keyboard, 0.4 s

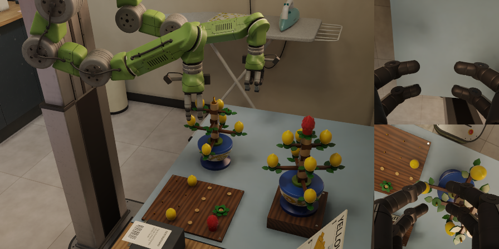R -12 654 1140, -1 100 1, 2 -1 100, 26, tips 19 -22 147, 18 21 146, -18 21 146, -18 -21 146. L 226 728 1444, 0 100 0, -31 0 -95, 42, tips 18 29 131, 18 -29 131, -18 -29 131, -18 29 131. Base. Camera 899, -3 52 85, 100 5 0

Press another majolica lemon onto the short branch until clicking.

R> a9 f77 s37 q14 L> x1
